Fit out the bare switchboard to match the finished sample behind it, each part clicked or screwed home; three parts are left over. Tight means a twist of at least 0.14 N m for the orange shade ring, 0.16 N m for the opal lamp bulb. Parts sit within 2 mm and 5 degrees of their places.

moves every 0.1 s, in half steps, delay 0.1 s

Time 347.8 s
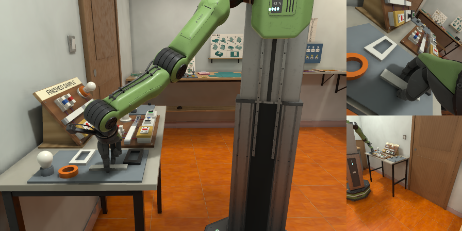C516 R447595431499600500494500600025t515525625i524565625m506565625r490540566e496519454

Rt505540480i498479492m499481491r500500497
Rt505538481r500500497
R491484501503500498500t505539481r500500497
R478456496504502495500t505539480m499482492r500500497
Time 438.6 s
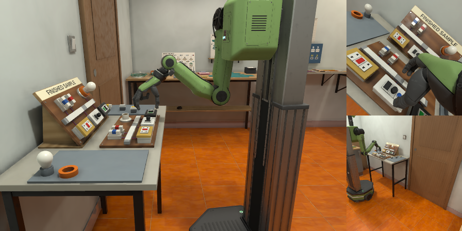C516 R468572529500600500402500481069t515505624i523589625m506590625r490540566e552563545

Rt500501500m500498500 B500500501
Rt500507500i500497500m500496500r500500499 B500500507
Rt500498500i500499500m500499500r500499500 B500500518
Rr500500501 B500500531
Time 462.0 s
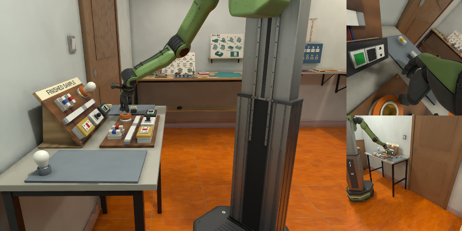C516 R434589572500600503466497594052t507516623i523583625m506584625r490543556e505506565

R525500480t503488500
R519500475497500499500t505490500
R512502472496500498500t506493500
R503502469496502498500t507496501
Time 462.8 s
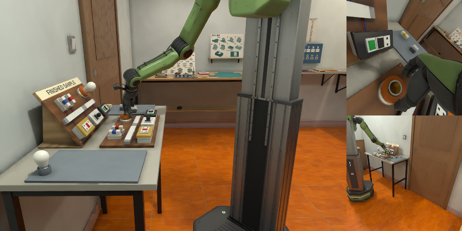C516 R439590562502600499465502594067t512501624i523583625m506584625r490543556e509509564

R473502485497500499500t505506500
R469502494497500499500t504506500
R469502504t503507500
R470500513t501507500
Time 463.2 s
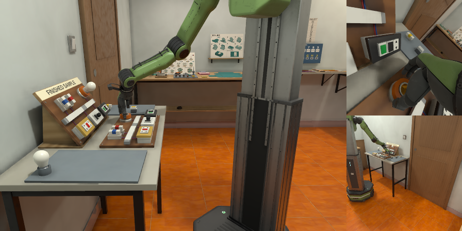C516 R433590558502600496465504594065t517503624i523583625m506584625r490543556e505509559

R474500522t499508500
R480500528501502502500t497508500
R487500531503500501500t496508500
R495500535503500501500t494508500
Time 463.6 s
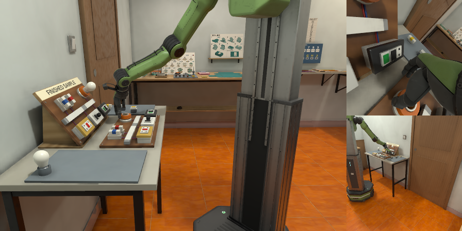C516 R427590562502600496466504594063t520506624i523583625m506584625r490543556e500507556

R503500537506500501500t492507500
R514500534506500501500t491504500
R521500531506500501500t490501500
R527500525506498501500t489497499
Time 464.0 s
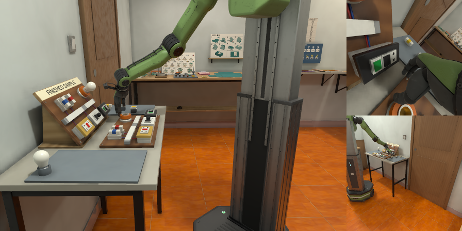C516 R427590568501600499466501594052t519516624i523583625m506584625r490543556e499506558

R531500517504498499500t490493499
R536500510504500499500t492490499
R537500501503500501500t494487500
R534500493t498485500
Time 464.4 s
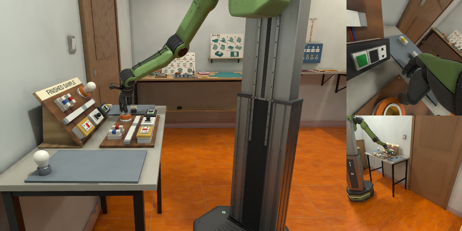C516 R433590572500600502466498594051t509518623i523583625m506584625r490543556e504506563

R529500485t501484500
R524502479497500499500t504487500
R518502473t506490500
R510502472496500498500t508494500
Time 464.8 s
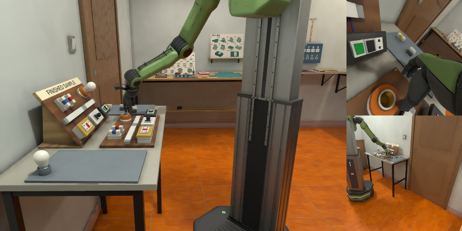C516 R439590569500600502466499594064t506504623i523583625m506584625r490543556e509507567

R501502470496500498500t508498500
R494502470496500498500t508501501
R488502472496500498500t508504501
R481502476t507506500
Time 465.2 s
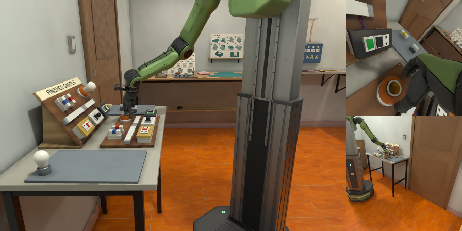C516 R439591563502600499465502594068t512501623i523583625m506584625r490543556e510509564

R475502481497502499500t506507500
R470502491497502499500t505507500
R468502500t504508500
R470502509
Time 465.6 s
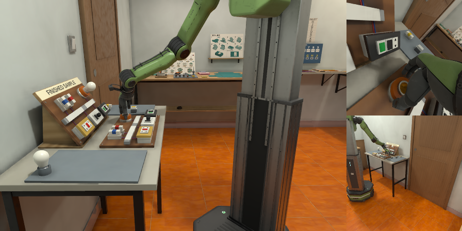C516 R434591559502600496465505594065t517503624i523583625m506584625r490543556e506509559

R472500516500500500500t500508500
R477500523t497507500
R482500527501500502500t496507500
R490500531503500501500t495507500
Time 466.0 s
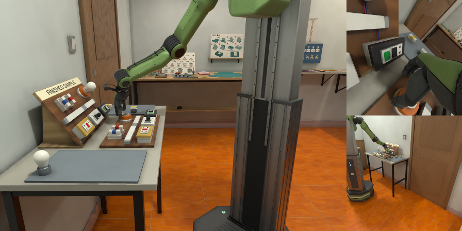C516 R428591561502600495465505594062t520507624i523583625m506584625r490543556e500507556

R498498536504500499500t493507500
R506500537506500501500t492505499
R515500536506500501500t490503499
R523500530506500501500t489500499
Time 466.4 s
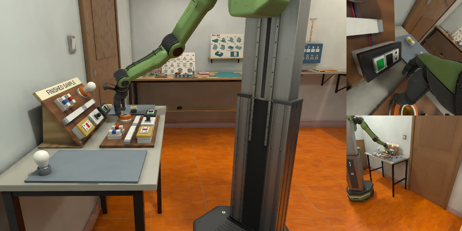C516 R426591567501600498466502594054t520515623i523583625m506584625r490543556e499506557

R528500527506498501500t489496500
R532500529506490501500t491492500
R534500528506482501500t493490500
R532500512503468501500t497491500
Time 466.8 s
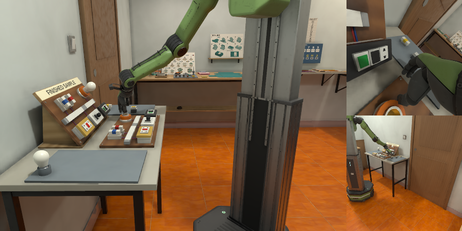C516 R431591574500600502462498592055t510513623i523583625m506584625r490543556e503506563

R528498491500454500500t503496501i500501500m500501500r500499503
R525500473497448499500t506500501r500499505
R521502459496448498500t506501501r500499505
R512502450496450498500r500499505
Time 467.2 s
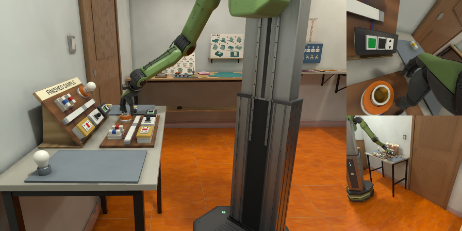C516 R437591571500600501433499574061t512508624i523584625m506585625r490542560e513505574

R503502444498452497500r500499505
R496500447499456498500r500499504
R492498457500464500500
R494500473498480501500
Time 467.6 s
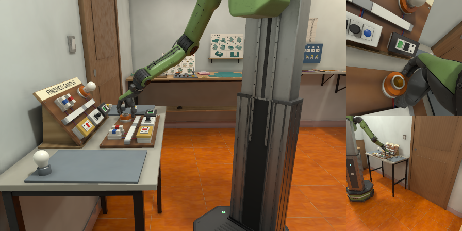C516 R437590560501600501412501547061t514509624i523584625m506585625r490541565e517505577

R494500485498494501500
hold
hold
hold
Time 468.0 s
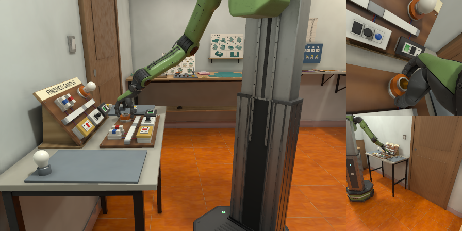C516 R436590557501600500409500542061t514509624i523584625m506585625r490540566e517505576

Rt501505500i500495500m500495500
hold
Rt501505500i500495500m500495500
Rt500499500i500495500m500495500
Rt500499500i500500501m500495500
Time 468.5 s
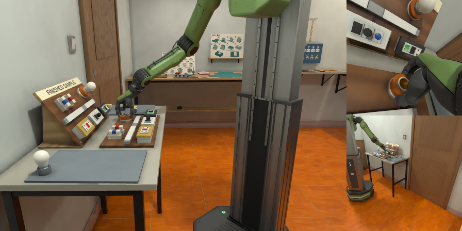C516 R436590557501600500409500542053t515511624i524579625m506579625r490540566e517505576

Rt500501500m500499500
Rt501511499i500496499m500497499r500500499
Rt501520498i499491499m500493498r500500497
Rt502525496i499489498m500490497
Rr500500497
R500498500499512498500t502525496i499487498m500488497r500500497
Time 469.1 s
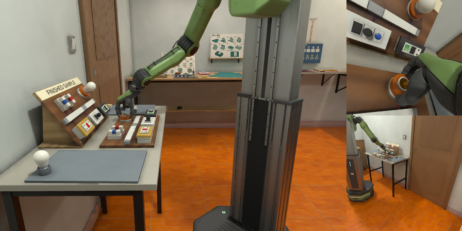C516 R436590557501600500409500542050t515513624i524578625m506577625r490540563e517505576

R497498499498534497500
R497498499497558495500r500500497
R498500501497578495500
R498500501498590497500t503526495i499489498r500501497
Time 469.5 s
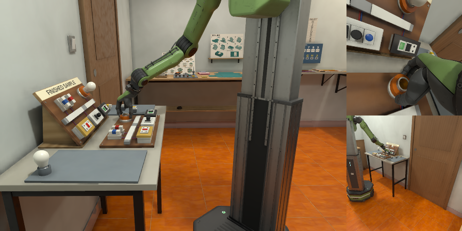C516 R436590557502600498422503563049t514512624i524577625m506576625r490540560e515507571

R500500500501594497500
R499500498503594498500
R499500498506594498500m499491498r500501499
R501498497507582500500t506527496i498491499m499490498
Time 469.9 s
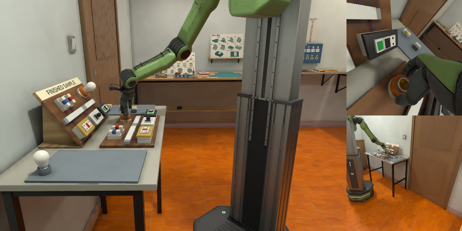C516 R436591557502600496479504598049t512512624i524576625m507576625r490541557e505509557

R501498497507562500500t509527496r500501499
R503500498506544498500t512526496m499488497
R507500500503530498500t515525496m498486496
R509500499503520498500
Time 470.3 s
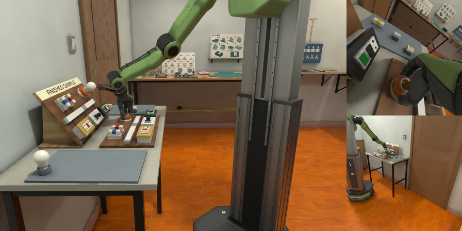C516 R435591557500600500526500597048t507514624i525575625m508579626r490543556e493505543

Rt518525496i497491498m498484496
hold
Rt515525495i497488498m499488497
R498500501
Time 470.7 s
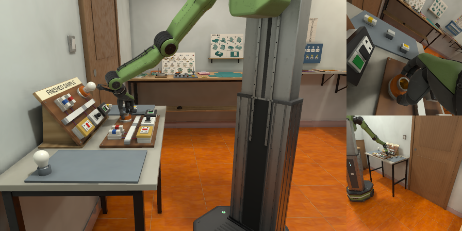C516 R437590557501600501533499595048t511514624i525577625m506577625r490543556e490504540

R498500501500502500500t508513499i498494499m500494499
R498500501500500500500t500499500i501500500m501500500
R498500501500496500500t500498500i500501500m501501500
R498500501500490500500t501497500i500503500m500502500
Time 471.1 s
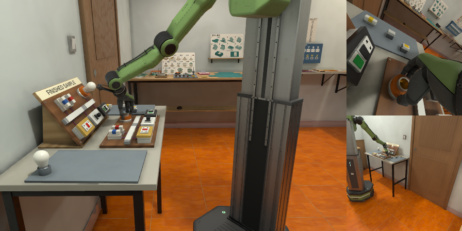C516 R437590557501600501532499595049t510513624i525577625m506577626r490543556e490504540

R498500501498476501500t501497500i500504500m500504500
R498500501496458501500t502495500i500506500m500507500r500499502
R501500502493440500500t503498500i499505500r500499505
R501500502493424500500t503500500m500503500r500497506
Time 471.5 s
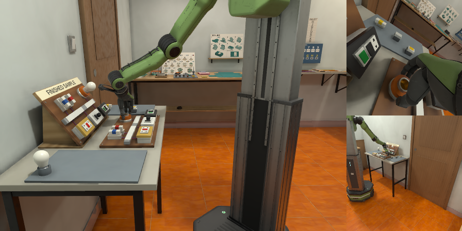C516 R436590557501600499514501599058t511509624i525582625m506582626r490542556e496507547

R500500500493412500500t503501500i499501500r500498506
R499500498496410501500r500499505
R499502496498410501500
R498502497502410503500
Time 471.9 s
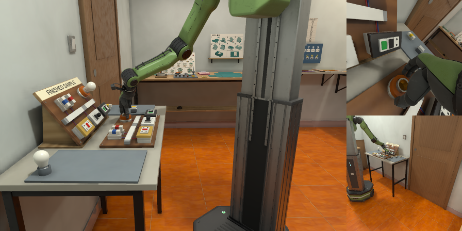C516 R436590557503600496453505588062t514508624i524585625m506585626r490540564e509509563

R501502497505410507500
R502500496505410511500r500500501
R503500498504430509500
R502500499502466506500
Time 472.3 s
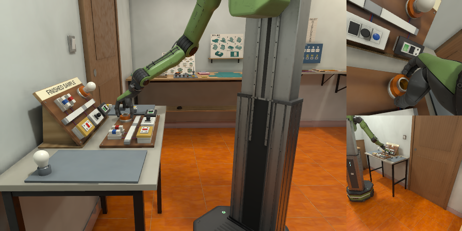C516 R436590557500600501407500538062t515508624i524585625m506585626r490540566e517505576

R499502498
hold
hold
hold
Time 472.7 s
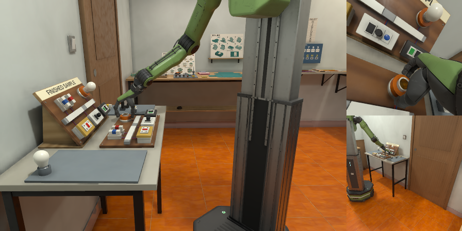C516 R436590557497600502403497523062t515508624i524585625m506585626r490540566e518504579

Rt500505500i500496500m500496500
Rt500506500i500495500m500495500
Ri500495500m500495500
Rt500500501i500495500m500495500
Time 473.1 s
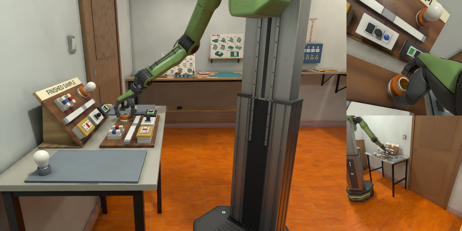C516 R436590557497600502403497524056t515511624i524582625m506582626r490540566e518504578

Ri500495500m500494500
Ri500499500m500494500
Rt501509499i500497500m500497499r500500499
Rt501519497i499493499m500494498r500500497
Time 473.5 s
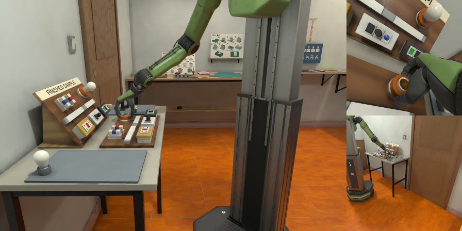C516 R436590557497600501403497524052t514510625i524578626m506577626r490540566e518504578

R503500501500504500500t502526495i499489498m500491497
R500500500498524497500t502523496m500490497r500500497
R498500501497548492500t502525496i499486498m499487497r500500497
R498500504496578491500t505525496i498487498r500500497
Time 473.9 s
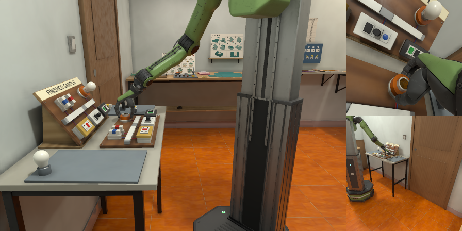C516 R436591557499600501405498531049t513513624i524577625m507577625r490540563e518505577

R499498503494600492500t509525496r500500497
R501498502497610495500t514526496i497489498r500501497
R498496494499612498500t517525496i497488498m500493498r500501497
R492496488504612499500t521524496
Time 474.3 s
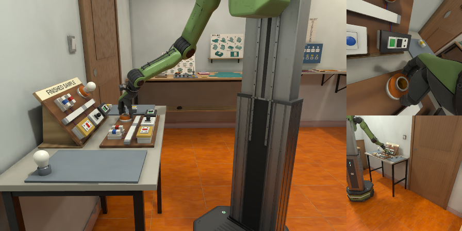C516 R437591559503600496445505583042t503516623i525575625m506571624r490540559e511509566

R484494487508606502500t514524495i499486497m500492498r500501498
R479494487507582503500
R477492491505556504500t517517498r500501499
R478492493502536503500t520517498i498485497m500492498r500502499
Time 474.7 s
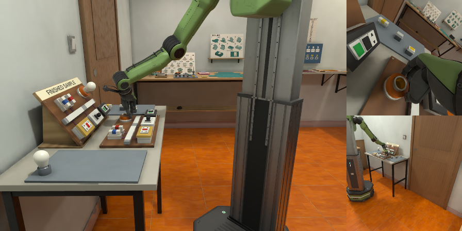C516 R440592558502600500515500599025t496528620i525572625m506566623r490542556e497508547

R478492493499524503500i497485497m500491498
Rt522516499m500490498
R476492493
R476492493497502502500
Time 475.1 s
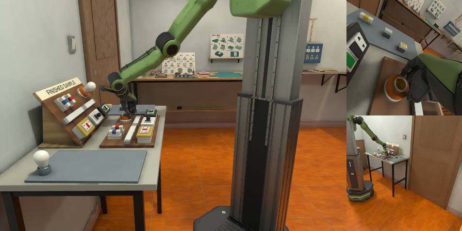C516 R440591558502600502533497594020t494532619i525570625m506564624r490544555e492505541

hold
hold
Rt518515498i498485497
Rt516507500i499492498m500499499r500499503
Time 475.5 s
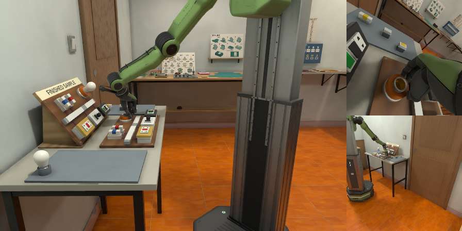C516 R440591558503600502534497594019t494532620i524570625m506563624r490544555e491504540

Rt518490504i500505500m500512501r500499505
Rt517479504i500513500m500520501r500497508
Rt518477505i500514500m500520501r500499506
Rt521477504m500511500r500499505
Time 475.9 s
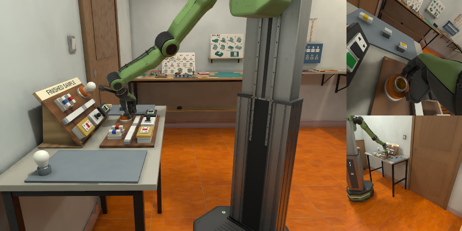C516 R439591557503600502534497594033t495527620i524576626m506574625r490542561e491504540

Rt520487501i500503500m500503500r500499503
Rt507498500
R500494500500500500500t500503500
R493468497504496502500t496505500
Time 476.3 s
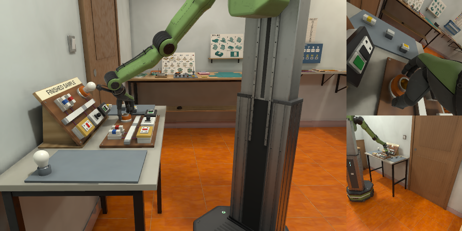C516 R436591557502600501534498594066t519504624i524585626m506585625r490540566e489503540

R485440496508492504500
R487424492507488503500
R488420486506480501500
R484434477498466504500
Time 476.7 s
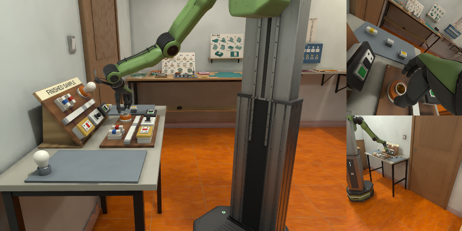C516 R434580556499600505529495596061t515509624i524585626m506585625r490540566e494505547

R477456467492452506500
R476470461489444505500
R478476457491442504500
R483478451491442504500
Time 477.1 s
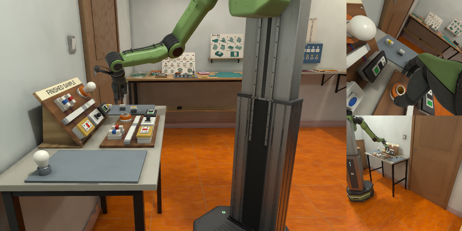C516 R429568549495600500497500600061t515509624i524585626m506585625r490540566e499506555

R488478447493440505500
R493478444495440503500
R499478442496442505500
R503478440496442505500
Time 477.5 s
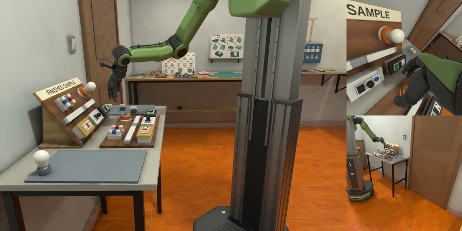C516 R427563538494600492453504588061t515509624i524585626m506585625r490540566e503507561

R508478441499444506500
R508482448501454504500
R509488460501466504500
R506494477499482503500
